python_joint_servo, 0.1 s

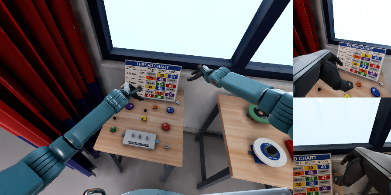R joints 59 35 -76 50 41 -21 93, 680 -303 1035, 41 51 -76, 78 -62 0, 28, tips 15 17 124, 15 76 126, 6 43 74. L joints 33 9 -47 81 -1 -52 94, 569 6 1035, 29 -59 -75, -89 -45 0, 41, tips 15 -8 124, 15 -85 125, 6 -44 74. Torso joints 510. Base. Head -4 50. Camera 97 -5 1563, 64 -4 -77, -7 -100 0
right.servo_j([1.034, 0.604, -1.324, 0.878, 0.723, -0.359, 1.615])
right.gripper.move(0.028)
right.move_thumb(0.015, 0.017, 0.124)
right.move_index(0.015, 0.076, 0.126)
right.move_middle(0.006, 0.043, 0.074)
left.servo_j([0.575, 0.161, -0.827, 1.409, -0.024, -0.905, 1.642])
left.gripper.move(0.041)
left.move_thumb(0.015, -0.008, 0.124)
left.move_index(0.015, -0.085, 0.125)
left.move_middle(0.006, -0.044, 0.074)
torso.move(0.510)
base.move(0.000, 0.000, 0.000)
head.move(-0.069, 0.872)

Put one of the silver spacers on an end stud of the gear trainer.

right.servo_j([0.993, 0.601, -1.222, 0.893, 0.703, -0.384, 1.556])
right.move_index(0.015, 0.076, 0.125)
left.servo_j([0.574, 0.163, -0.826, 1.420, -0.029, -0.908, 1.643])
left.gripper.move(0.042)
left.move_thumb(0.015, -0.009, 0.124)
left.move_index(0.015, -0.086, 0.125)
torso.move(0.486)
